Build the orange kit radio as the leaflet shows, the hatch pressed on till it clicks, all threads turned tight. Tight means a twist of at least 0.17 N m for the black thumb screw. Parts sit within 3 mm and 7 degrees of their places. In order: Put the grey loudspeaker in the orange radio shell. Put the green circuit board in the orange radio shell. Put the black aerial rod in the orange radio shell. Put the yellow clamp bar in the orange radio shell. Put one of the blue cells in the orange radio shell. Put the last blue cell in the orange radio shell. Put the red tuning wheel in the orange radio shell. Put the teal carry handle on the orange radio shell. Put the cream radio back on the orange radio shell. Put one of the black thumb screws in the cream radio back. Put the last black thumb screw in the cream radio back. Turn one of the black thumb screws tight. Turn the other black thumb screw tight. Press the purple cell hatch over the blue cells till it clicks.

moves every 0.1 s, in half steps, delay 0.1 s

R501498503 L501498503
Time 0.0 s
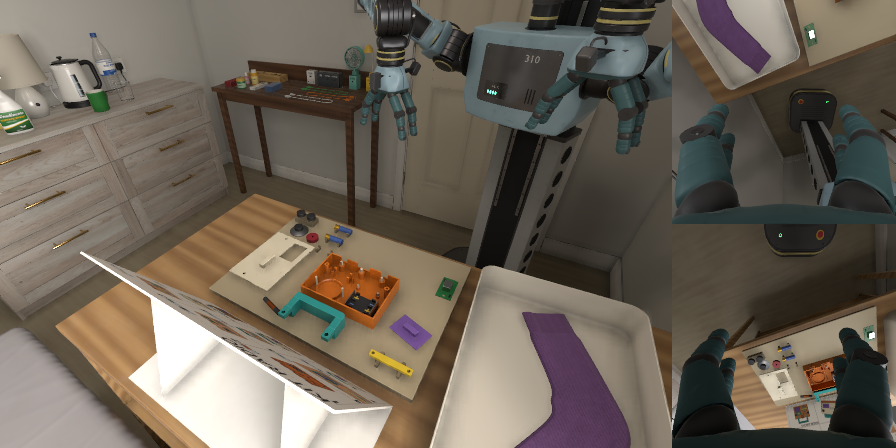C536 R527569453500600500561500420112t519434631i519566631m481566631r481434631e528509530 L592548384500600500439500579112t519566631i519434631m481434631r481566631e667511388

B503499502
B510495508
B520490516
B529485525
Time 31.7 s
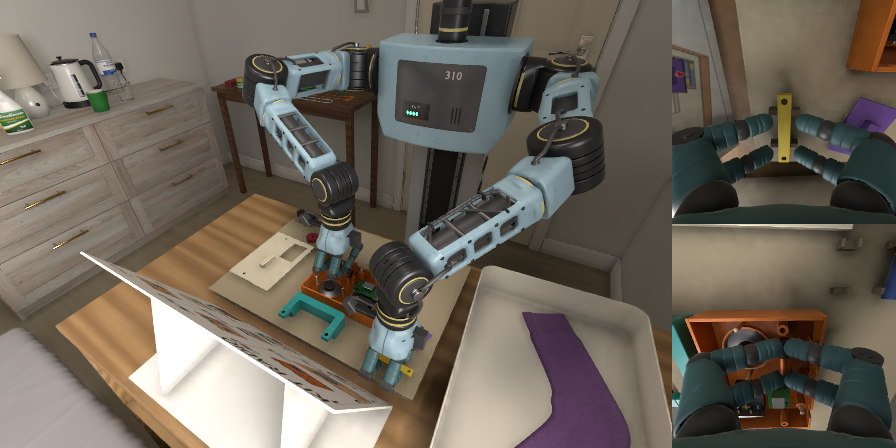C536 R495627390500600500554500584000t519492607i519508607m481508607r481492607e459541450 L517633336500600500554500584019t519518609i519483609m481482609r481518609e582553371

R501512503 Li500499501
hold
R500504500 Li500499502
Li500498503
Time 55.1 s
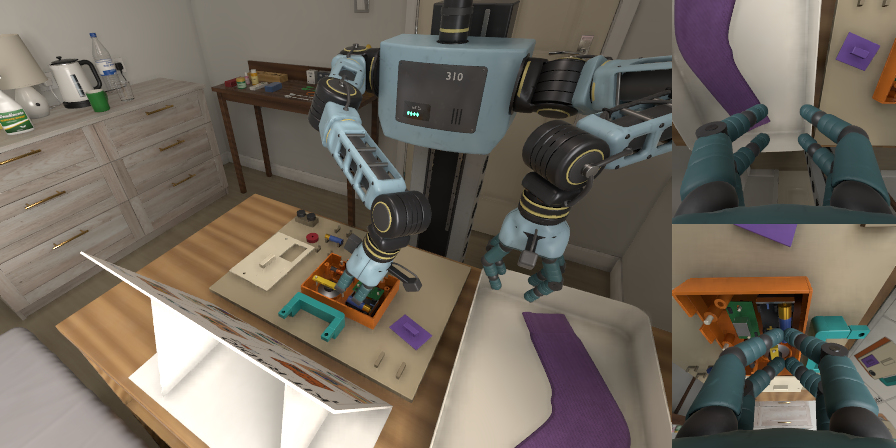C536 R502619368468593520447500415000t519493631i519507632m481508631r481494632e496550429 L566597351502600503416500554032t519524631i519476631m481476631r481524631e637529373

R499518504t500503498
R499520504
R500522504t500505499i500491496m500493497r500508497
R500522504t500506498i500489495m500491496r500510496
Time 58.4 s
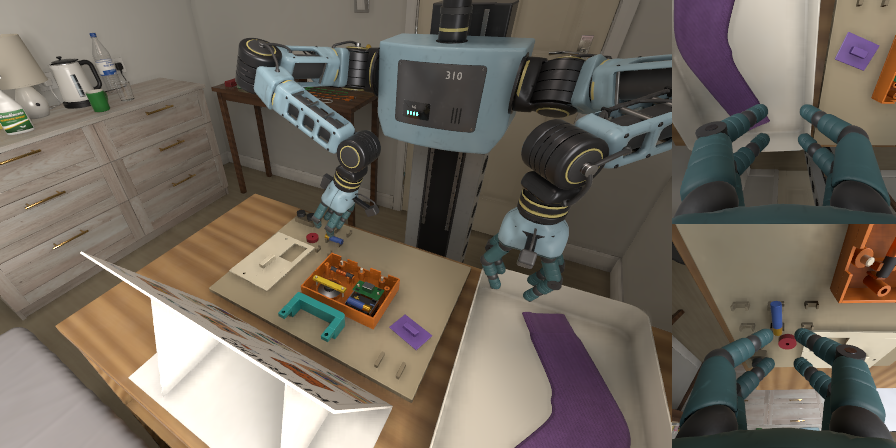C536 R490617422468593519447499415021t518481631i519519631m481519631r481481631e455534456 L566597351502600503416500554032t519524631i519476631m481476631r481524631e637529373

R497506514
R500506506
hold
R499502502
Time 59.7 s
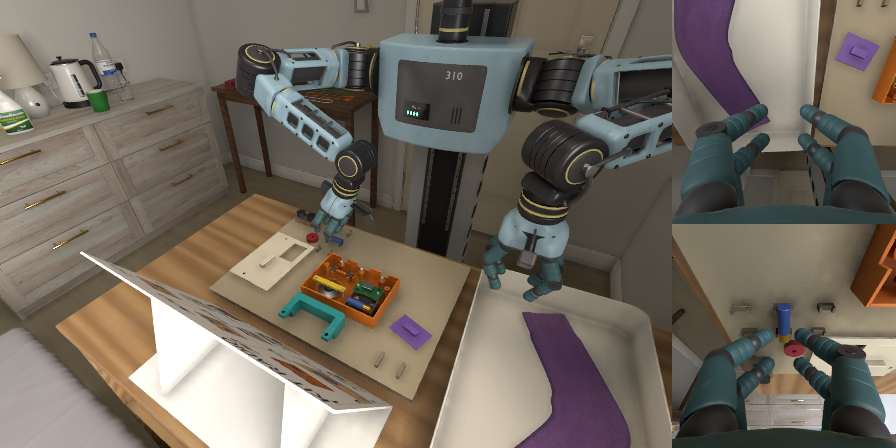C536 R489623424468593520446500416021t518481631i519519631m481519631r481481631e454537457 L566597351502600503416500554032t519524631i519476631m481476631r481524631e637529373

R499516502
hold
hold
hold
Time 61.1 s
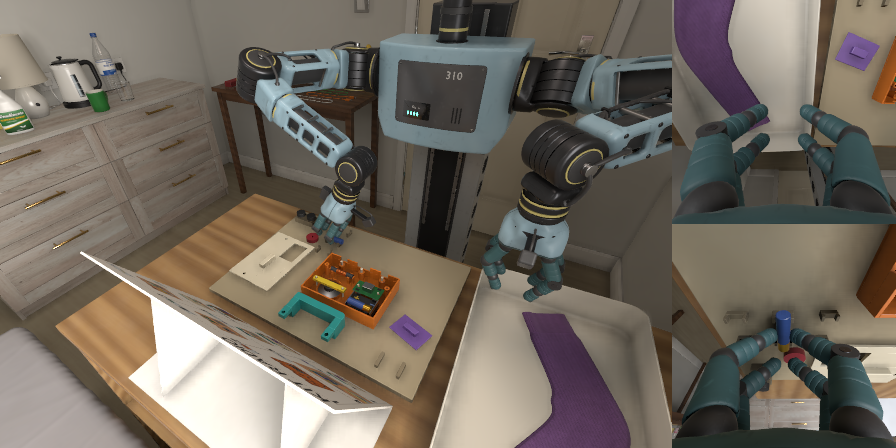C536 R489626424468593520446500416010t519487630i519513630m481510629r481491629e454539456 L566597351502600503416500554032t519524631i519476631m481476631r481524631e637529373

R499496502t500512495i500483492m500489495r500511494
R499482502
R500464500r500511495e500476504
R503448491497500501500
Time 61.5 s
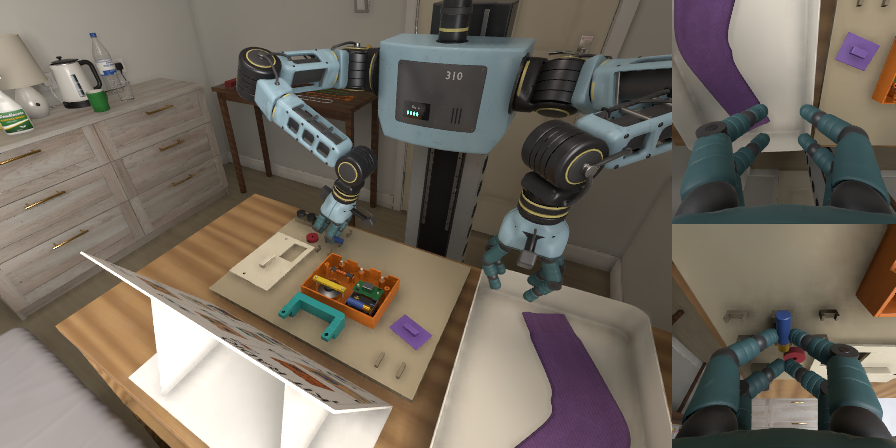C536 R489625424468593520446500416008t519488630i519512630m481506628r481495628e454539456 L566597351502600503416500554032t519524631i519476631m481476631r481524631e637529373

R510440474497500503500
R519452443492500505500
R527470414489500507500
R539486384484500509500
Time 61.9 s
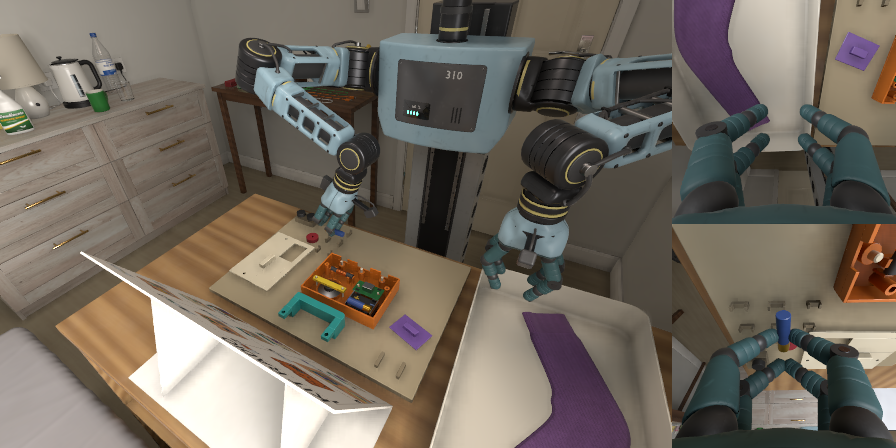C536 R490617420467593519446498416008t519488630i519512630m481506628r481495628e456534456 L566597351502600502416500554032t519524631i519476631m481476631r481524631e637528373

R546496364481500510500
R552498349481500512500
R552500347479498511500
R550500354479498511500
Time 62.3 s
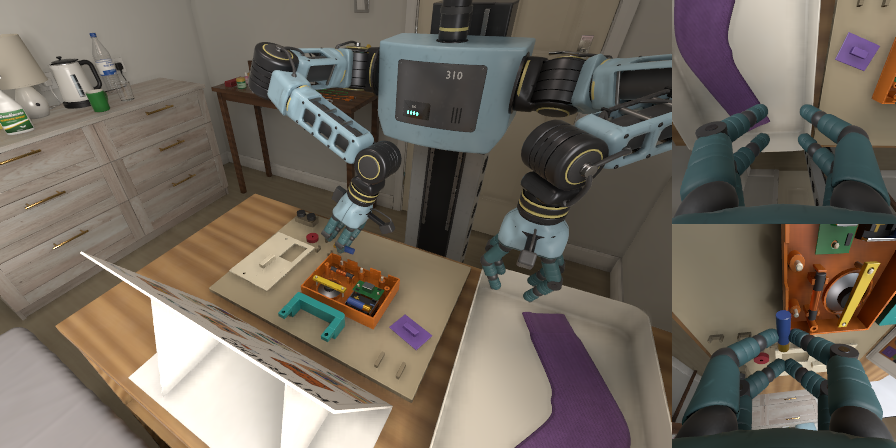C536 R496616400462592511446489416008t519488630i519512630m481506628r481495628e467536444 L566597351502600503416500554032t519524631i519476631m481476631r481524631e637528373

R543500371481498512500
R534500404484498509500
R522500434487498506500
R514506462
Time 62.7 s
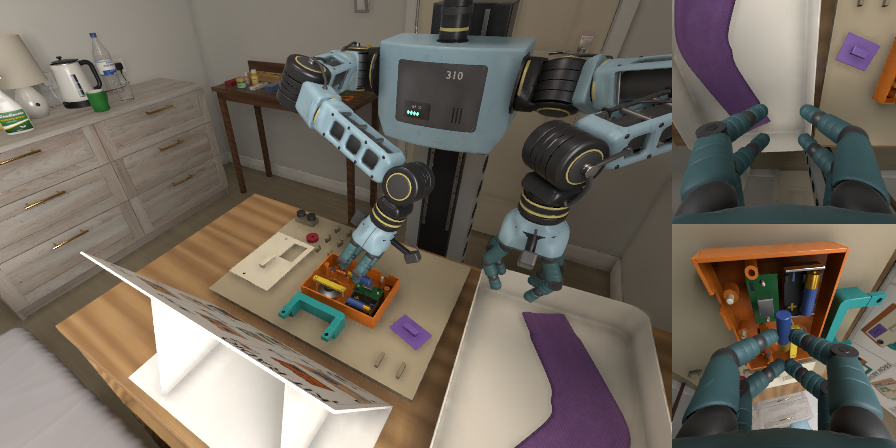C536 R503616378457590503448478418008t519488630i519512630m481506628r481495628e483540433 L566597351502600503416500554032t519524631i519476631m481476631r481524631e637528373

R504512482
R502514494
R500512500
hold
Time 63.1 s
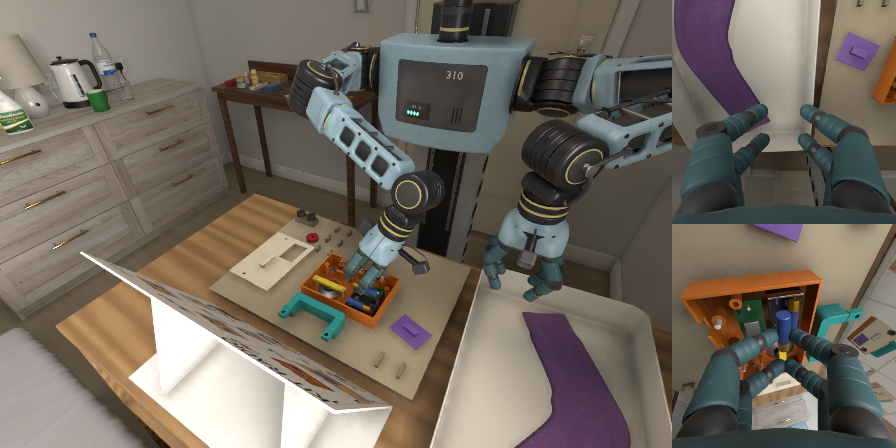C536 R505617373456590500448475418008t519488630i519512630m481506628r481495628e487542432 L566597351502600503416500554032t519524631i519476631m481476631r481524631e637528373

hold
hold
R499500504
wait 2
R499504502
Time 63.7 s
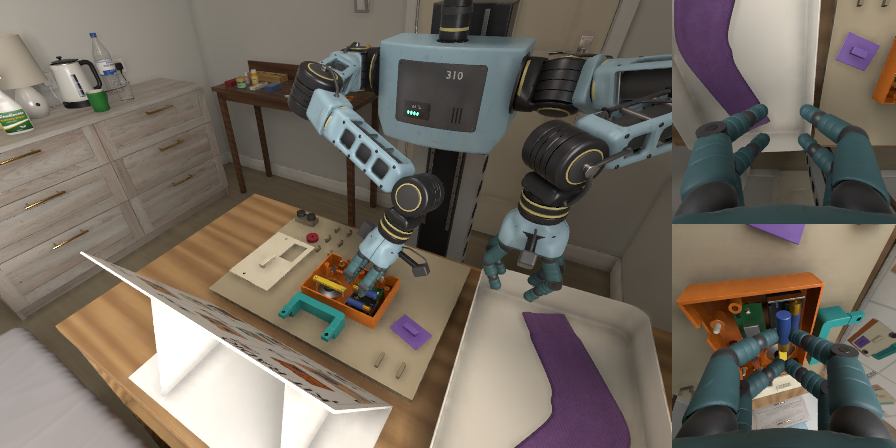C536 R505618373456590500449474418008t519488630i519512630m481506628r481495628e487542431 L566597351502600503416500554032t519524631i519476631m481476631r481524631e637528373

R497510501499500502500
R497514503
R499514504
R499512504
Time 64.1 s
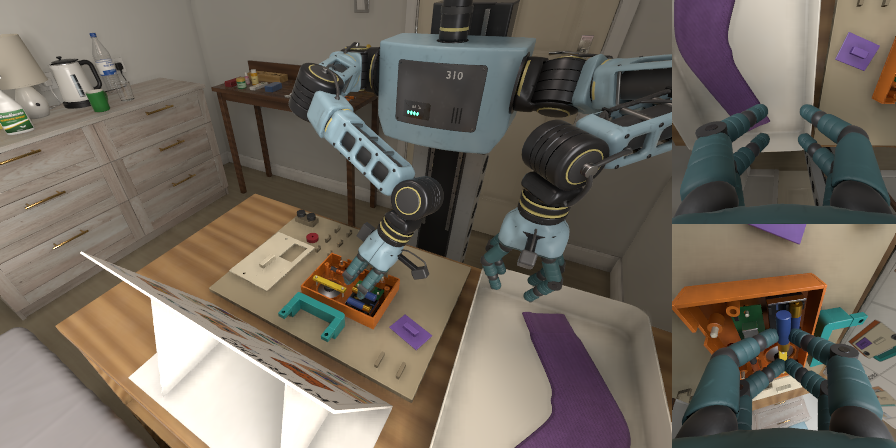C536 R504620373455589500449474418008t519488630i519512630m481506628r481495628e487543431 L566597351502600503416500554032t519524631i519476631m481476631r481524631e637528373

R499508502500500500500
R499506502
hold
hold
hold
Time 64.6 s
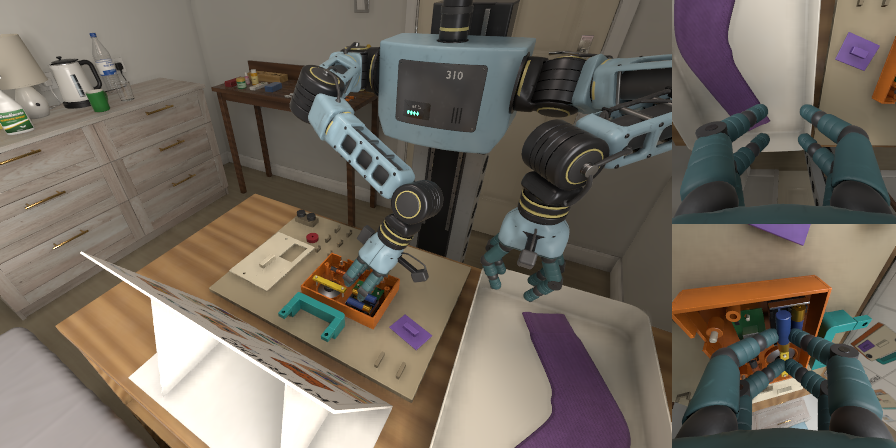C536 R505622373455589500449474418008t519488630i519512630m481506628r481495628e488544431 L566597351502600503416500554032t519524631i519476631m481476631r481524631e637528373

Rt500506498i500492497m500495498r500505498
Rt500501500i500501500m500499500r500499500
Rt500498500i500502500m500502500r500498500
R499500502i500502500
R499494502
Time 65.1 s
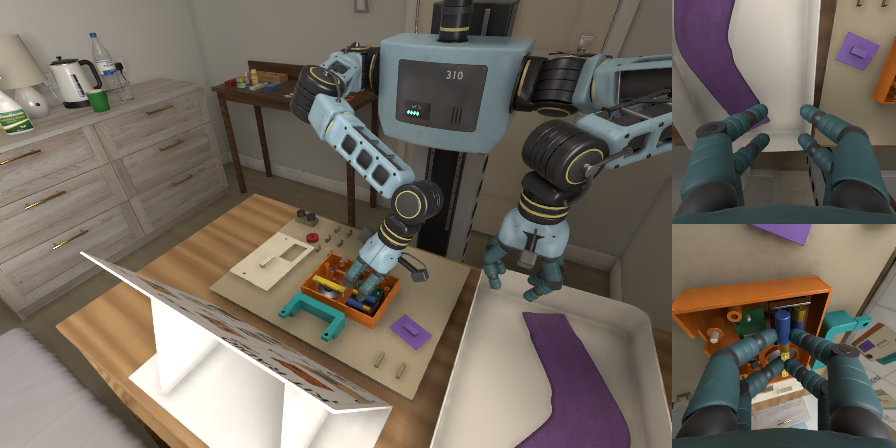C536 R505622373455589500449474418010t519486631i519512630m481507628r481493629e488544431 L566597351502600503416500554032t519524631i519476631m481476631r481524631e637528373

R499486502
R499482504
R499480504t500501500m500502501r500496501
Rt500500501i500502501m500505502r500494502
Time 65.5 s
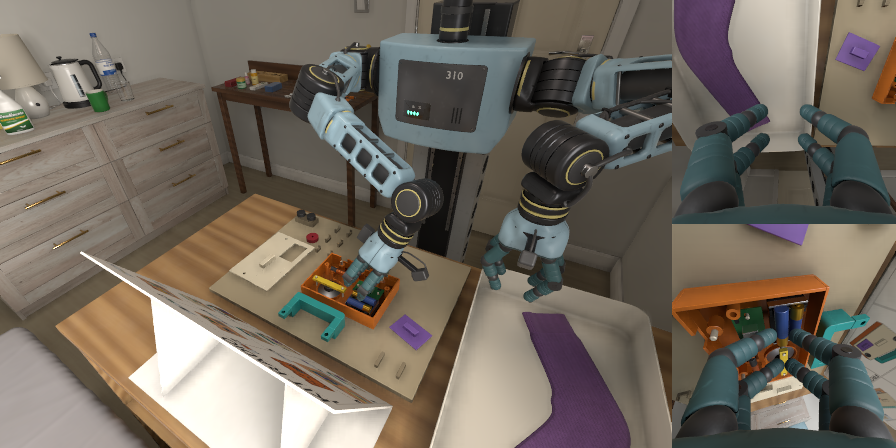C536 R505620373455589500449474418012t519485630i519513630m481508628r481493628e487543431 L566597351502600503416500554032t519524631i519476631m481476631r481524631e637528373

Rt500499500m500506502r500493502
Rt500499501i500502501m500505502r500494502
Rt500499500m500504501
Rm500503501
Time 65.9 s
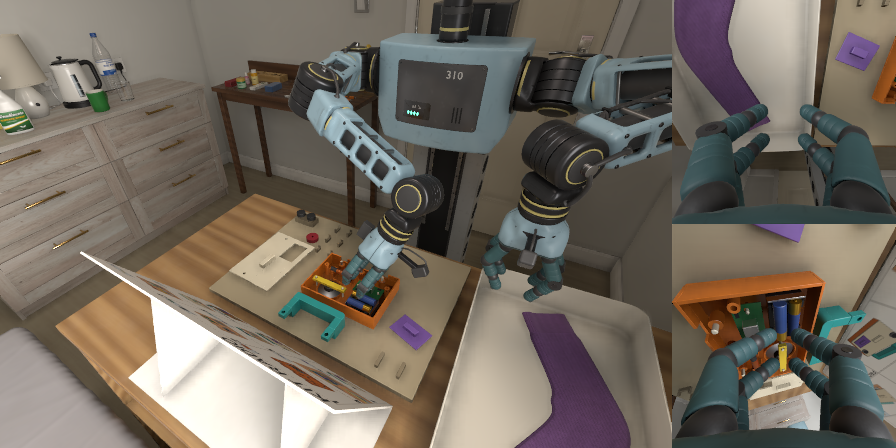C536 R504619373455589500449474418014t519485631i519515631m481513630r481486630e487543431 L566597351502600503416500554032t519524631i519476631m481476631r481524631e637528373

hold
R499498502503500499500t500505500i500496500m500497500r500504500
R499498502511500493500t500504500m500496500
R500498500520500486500t500504500i500496500r500505500
R499496497526500482500t500505500i500496500m500496500r500505500
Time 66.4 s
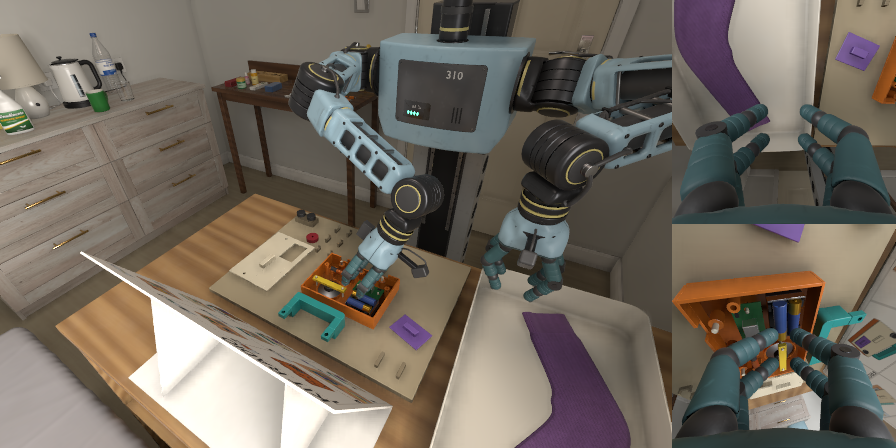C536 R504619373456590501449476418009t519488631i519513631m481514631r481487631e487543431 L566597351502600503416500554032t519524631i519476631m481476631r481524631e637528373

R497496497528500481500i500496500m500496500r500505500
R496496499526500482500t500505500i500496500r500505500
R498498499520500486500t500505500i500496500m500496500r500505500
R499504502514500492500i500496500m500496500
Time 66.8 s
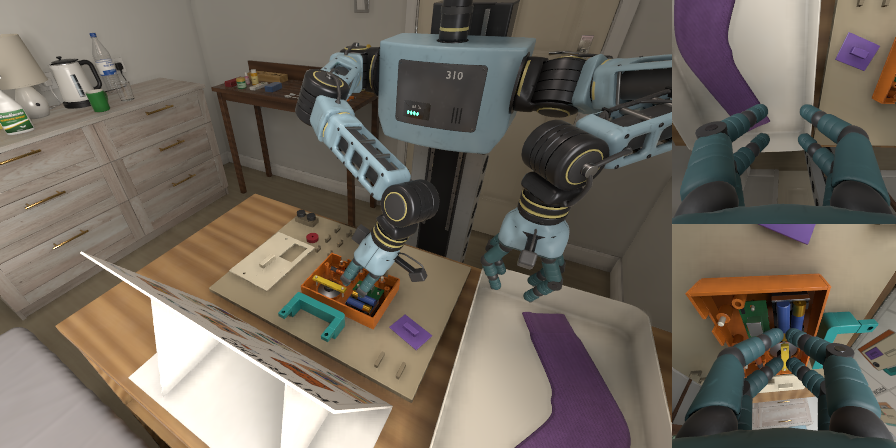C536 R504618372465592515447493415000t519492631i519509631m481509631r481492631e490546430 L566597351502600503416500554032t519524631i519476631m481476631r481524631e637528373

R499510502506500496500t500502500i500496500m500496500
R499514504t500502499i500497499m500498499r500503499
R499516504t500505498i500494497m500495498r500507497
R499518504i500494497
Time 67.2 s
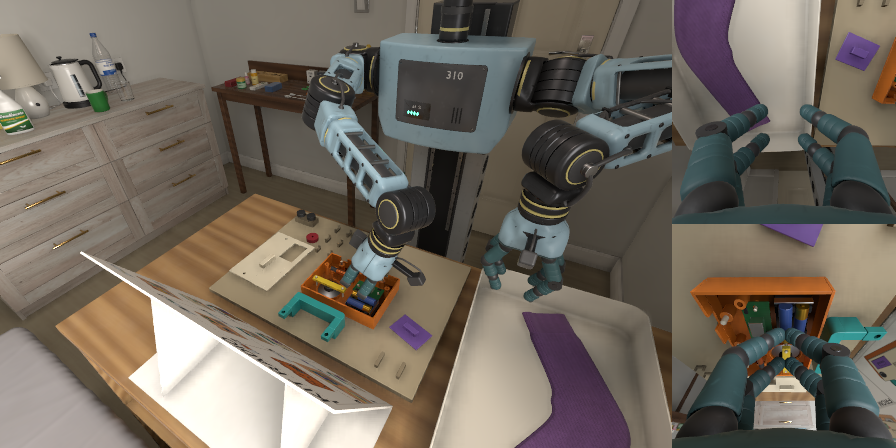C536 R504620372468593520447500415000t519494632i519508632m481508631r481494632e493549430 L566597351502600503416500554032t519524631i519476631m481476631r481524631e637528373

R500520504t500506497i500492496m500493497r500508496
R499522504500500500500t500506497i500490496m500492496r500509496
R499520502
R499520502t500507497m500491496r500510495
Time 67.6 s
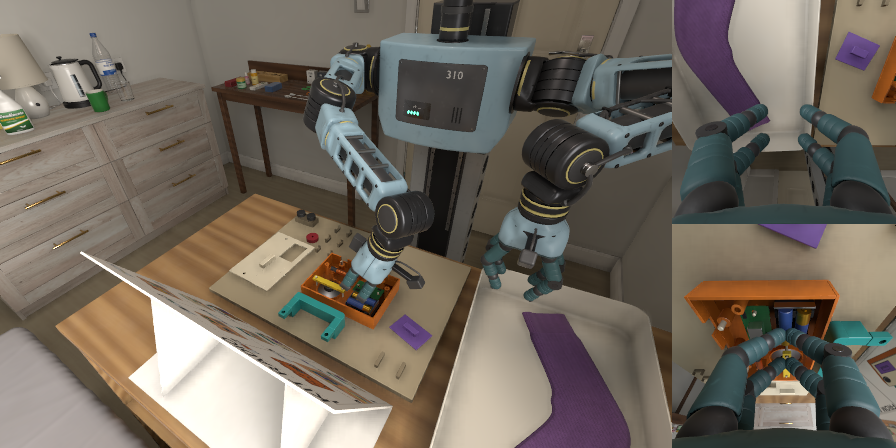C536 R504622372468593520447500415000t519495631i519508631m481507631r481495631e493550430 L566597351502600502416500554032t519524631i519476631m481476631r481524631e637528373

R499518502t500508497i500488495m500490496r500511495
R499508504t500507498i500490496m500492497r500509496
R499496504t500508497i500489495m500490496r500510495
R499486504t500506497i500490496m500492496r500508496
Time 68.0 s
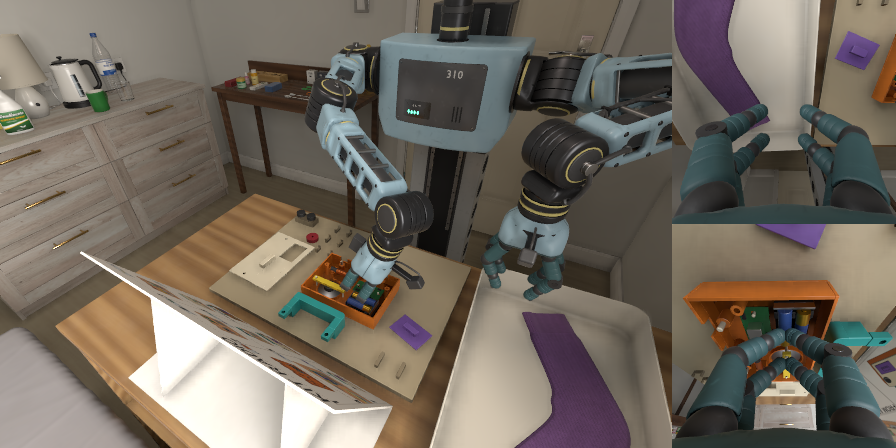C536 R504622372469593520446500416000t518495631i519508631m481507631r481496631e494550429 L566597351502600502416500554032t519524631i519476631m481476631r481524631e637528373

R499476504
R499476504
R500482504t500506497i500490496m500491496r500509495
Rt500507497i500489495m500490496r500511495
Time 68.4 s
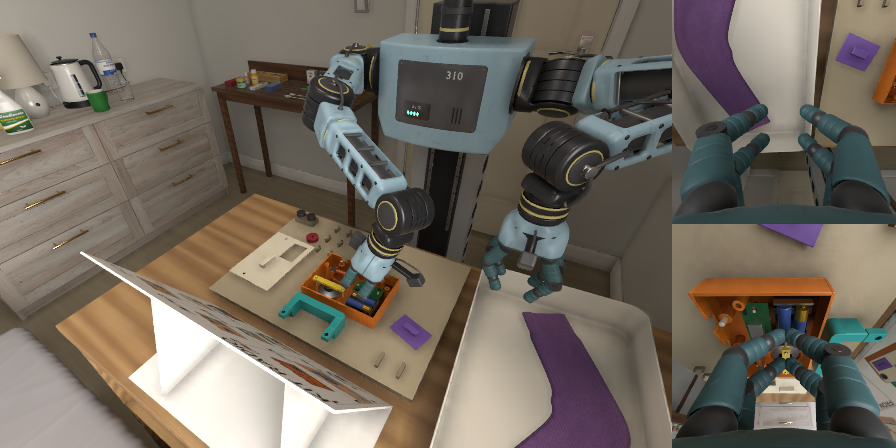C536 R504619372468593520447500415000t518496631i519507631m481507631r481496631e492548430 L566597351502600503416500553032t519524631i519476631m481476631r481524631e637528373

Rt500508497i500487495m500489495r500512495
Rt500509496i500486494m500487494r500513494
hold
R499498504m500488494
R499492504t500501498i500495496m500495497r500504496
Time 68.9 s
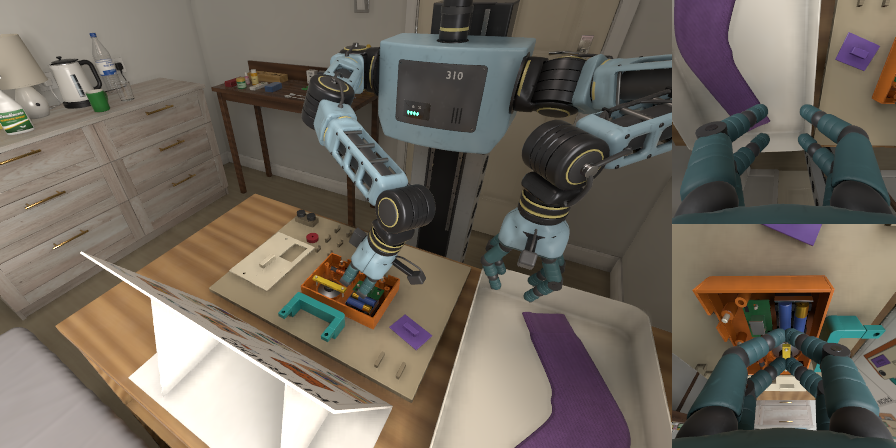C536 R504619372468593520447500415000t518496631i519507631m481507631r481496631e493548430 L566597351502600503416500554032t519524631i519476631m481476631r481524631e637528373

R499486504t500485501i500511500m500511500r500487500
R495486513499506497500t500476500i500522500m500521500r500475500
R488492526497512497500t500478501i500522501m500521501r500476501
R475496550494524493500r500484500
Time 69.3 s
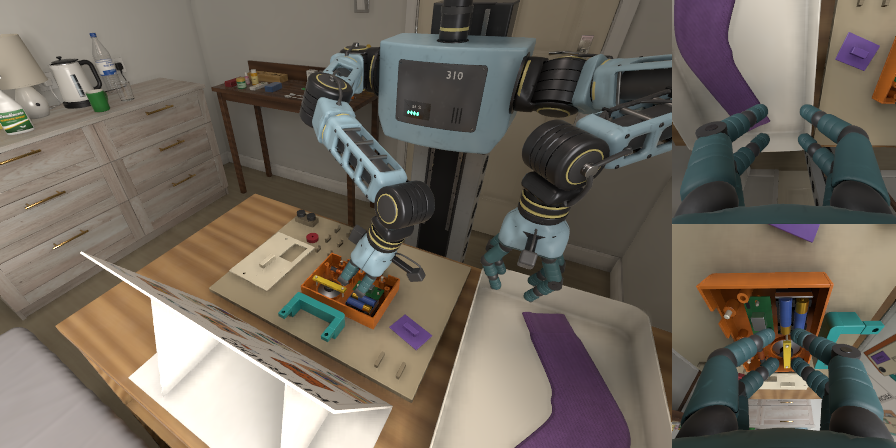C536 R504617373469593520445500416024t518479631i519519631m481519631r481481631e492547430 L566597351502600503416500554032t519524631i519476631m481476631r481524631e637528373

R463500578491538490500t500495500
R449500609488554487500t500499500i500502500m500502500r500498500
R441498632485566484500e350474600
R435498647481572482500e348472627
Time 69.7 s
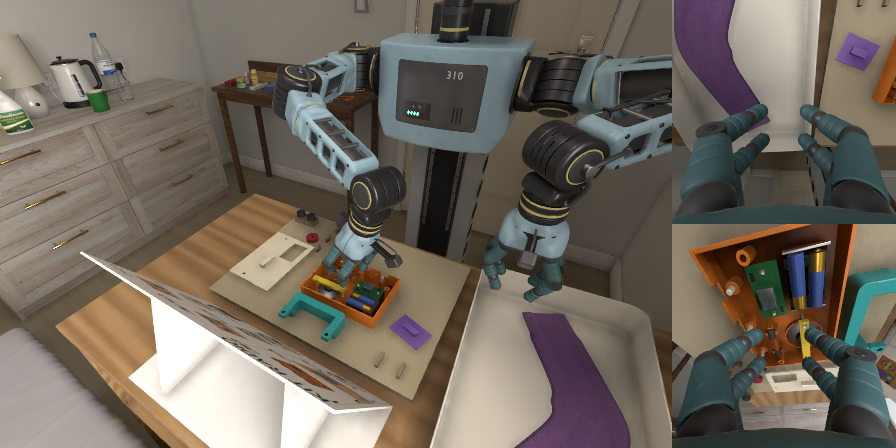C536 R498617385478595520429499429042t518471631i519529631m481529631r481471631e477544436 L566597351502600503416500554032t519524631i519476631m481476631r481524631e637528373

R434498655480576484500
R433500657478578485500
R436502655479578488500
R440502644477572492500
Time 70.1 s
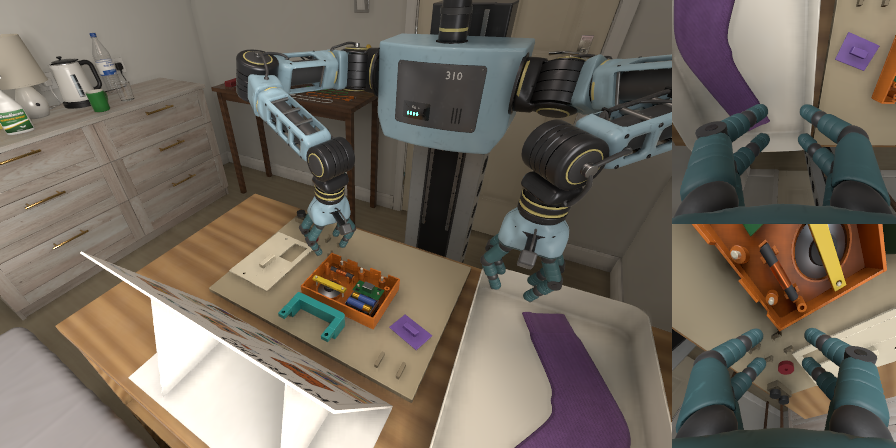C536 R488617408493599514407499463042t518471631i519529631m481529631r481471631e453540458 L566597351502600503416500554032t519524631i519476631m481476631r481524631e637529373

R450504631481566495500
R462512603484552496500
R473520578488538498500
R483522547494524498500
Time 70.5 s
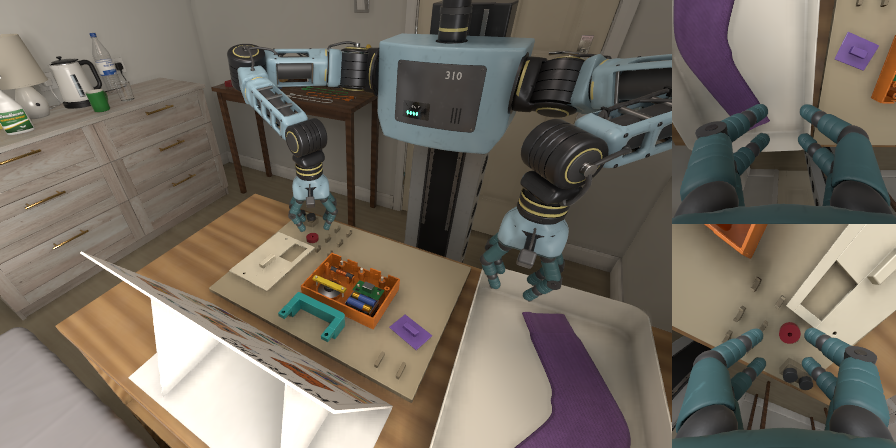C536 R480618427500600503400500496042t518471631i519529631m481529631r481471631e442541485 L566597351502600503416500554032t519524631i519476631m481476631r481524631e637529373

R491520524
R497514509
R499510504
hold
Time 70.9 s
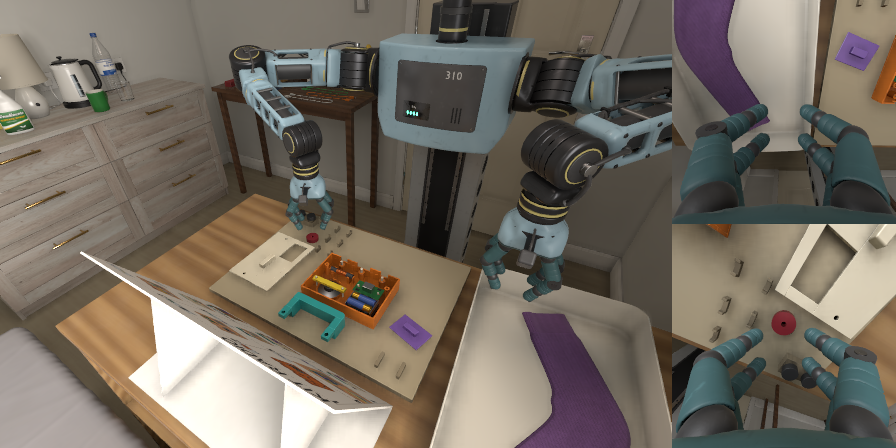C536 R478621431501600502400500504042t518471631i519529631m481529631r481471631e442543493 L566597351502600503416500553032t519524631i519476631m481476631r481524631e637529373

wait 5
R502500501
hold
hold
R502498501
hold
hold
